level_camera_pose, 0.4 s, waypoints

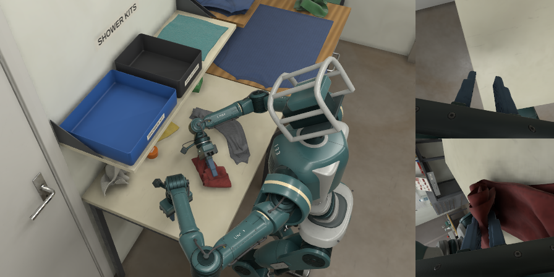R 13 1434 1049, 34 53 -78, -21 85 49, 12. L -125 1364 818, -5 100 6, 76 0 65, 30. Base. Camera 2255, -1 76 65, 100 1 0
R503858512534553422479585549012 L469841455495600506576500565030 B500500500

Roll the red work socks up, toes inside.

R504856511533553422479585549046 L469841454495600506576500565030
